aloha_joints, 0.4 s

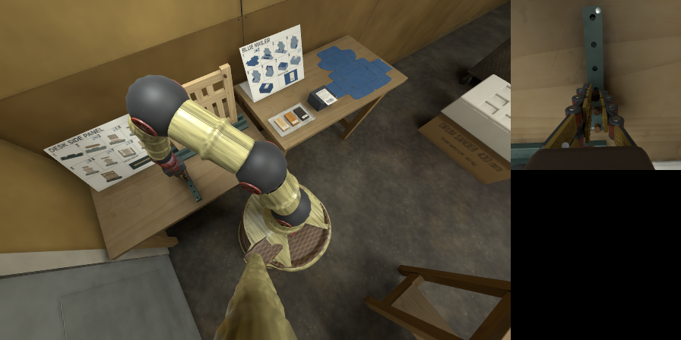R joints -26 28 28 97 0 25 -147, 520 244 71, 1 0 -100, 11 99 1, 11. Torso joints 188. Base. Camera 24 159 955, 30 -25 -92, -63 -77 1
[-0.461, 0.497, 0.493, 1.690, -0.003, 0.443, -2.564, 0.09, 0.188, 0.000, 0.000, 0.000]

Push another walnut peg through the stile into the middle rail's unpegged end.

[-0.336, 0.233, 0.567, 1.927, 0.002, 0.131, -2.675, 0.00, 0.188, 0.000, 0.000, 0.000]
